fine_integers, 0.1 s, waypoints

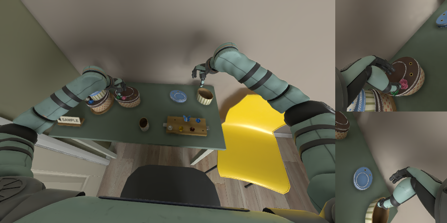R 582 -114 172, 1 0 -100, 91 43 0, 60, tips 13 3 105, 18 75 105, 3 76 105. L 531 285 114, 0 0 -100, -100 2 0, 32, tips 12 -17 104, 20 -61 105, 5 -62 105. Base. Head 4 51. Camera 126 6 569, 54 4 -84, 7 -100 -1
58183,-11404,17223,16806,26466,6,6023,1323,253,10464,1752,7515,10509,347,7558,10505,53069,28469,11359,-21961,22437,-18,3185,1232,-1717,10446,2015,-6113,10515,510,-6213,10494,0,0,0,691,8818

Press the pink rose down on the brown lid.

58174,-11453,17224,16795,26444,-1,6062,1385,254,10463,1749,7532,10508,350,7535,10507,53750,28420,10168,-21950,22425,-41,3181,1246,-1690,10448,2012,-6137,10511,506,-6234,10536,-1,-2,-5,714,8704
